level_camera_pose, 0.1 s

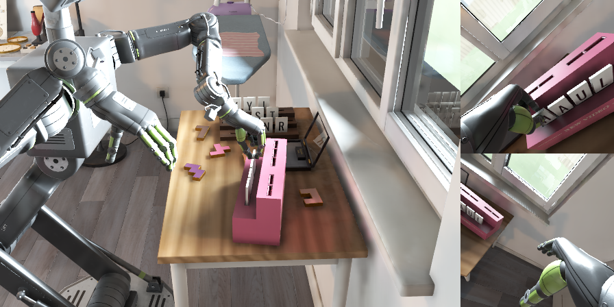R -177 447 807, 0 100 0, 100 0 -10, 96, tips 15 -12 123, 21 106 124, 4 106 125, -13 107 122, -28 104 102. L 52 679 1235, 10 99 -1, -99 10 14, 0, tips 15 -39 124, 16 -57 125, 7 -44 70, -10 -41 62, -21 -39 57. Base. Camera 812, -1 48 88, 100 2 0
R456612452500600500600500490096t500500500i500500500m500500500r500500500l500500500 L513670559510599499401510514000t500500500i500500500m500500500r500500500l500500500 B500500500

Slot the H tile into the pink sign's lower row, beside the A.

Lt501497499i500502499m500500501r500500501
